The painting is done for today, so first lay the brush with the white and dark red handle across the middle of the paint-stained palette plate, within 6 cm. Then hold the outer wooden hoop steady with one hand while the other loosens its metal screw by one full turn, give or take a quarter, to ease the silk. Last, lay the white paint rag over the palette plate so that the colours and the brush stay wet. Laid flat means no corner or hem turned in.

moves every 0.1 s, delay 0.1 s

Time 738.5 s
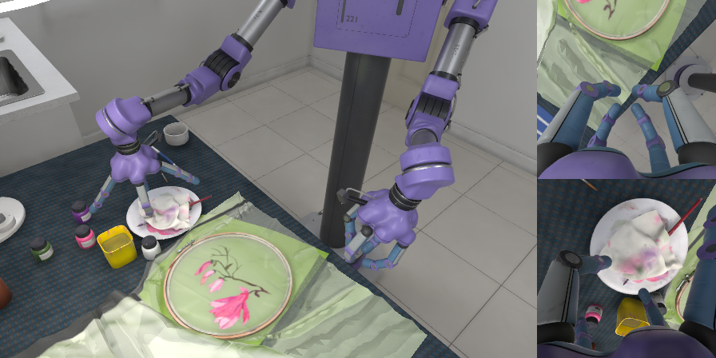C541 R413692447505600501535499406075t500452678i645500658m500547678r357500660 L552674386471596504443479579035t500527679i527500679m500473679r474500679

R500511500i501500499r497500497
R500511500r497500497
R500510500
R501507500
hold
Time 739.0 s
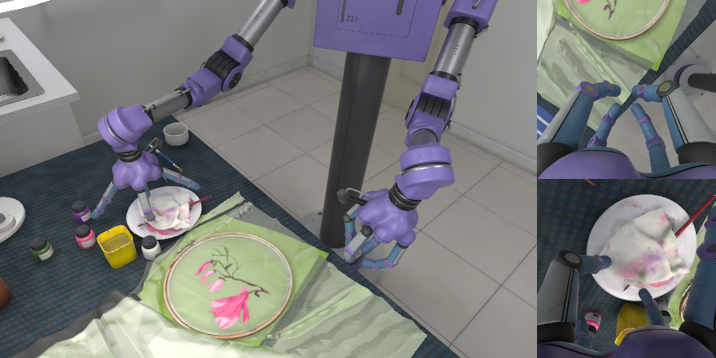C541 R413698447505600501535499406078t500451678i646500657m500549678r356500660 L552674386471596504443479579035t500527679i527500679m500473679r474500679

hold
hold
R499505501501501501500t500501500i499500501m500498500r498500498
R499511502502503501500t500505499i495500504m500493498r500499500
R500513501t500501500i499500501m500497500r498500498
R499511501t500502499i499500501m500496499r497500497
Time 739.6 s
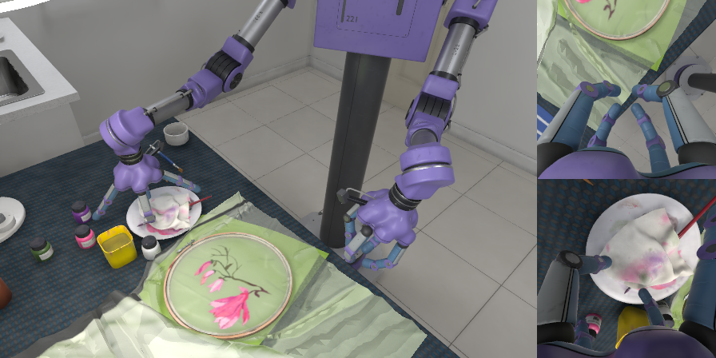C541 R413700447504600502533501406075t500452678i645500658m500547678r357500661 L552674386471596504443479579035t500527679i527500679m500473679r474500679

R499508500i501500499m500500501
R500507500t500498501i501500499m500504501r495500496
R500504500t500495501m500506501
R500503500t500493501m500508500
R500501500500502500500i501500499m500507500r499500499
